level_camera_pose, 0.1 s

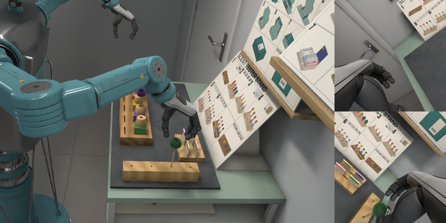R 102 540 778, 0 100 0, 99 0 13, 44, tips 15 17 125, 24 76 126, 6 76 125. L -124 502 1429, -1 100 0, -96 -1 -29, 50, tips 15 -14 124, 24 -79 125, 6 -79 125. Base. Camera 715, 7 52 85, 99 -13 0
R526635445500600500599500513044t500500500i500500500m500500500 L469626607499600500404499471050t500500500i500500500m500500500 B500500500

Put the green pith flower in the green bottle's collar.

R525639444500600500599500513041t500502500i500499500m500499500 Lm500501500
